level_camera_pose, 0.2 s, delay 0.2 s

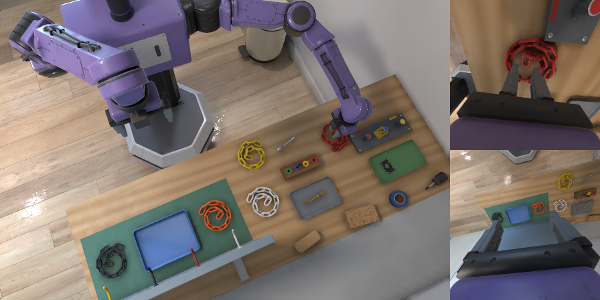R -165 702 276, 0 100 0, 94 0 34, 94. L 435 1201 441, 0 100 0, 31 0 -95, 26. Camera 1994, 1 96 29, 100 -1 0
R459676319500600500594500534094 L609800360500600500531500405026

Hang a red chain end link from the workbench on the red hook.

L609807360500600500531500405026
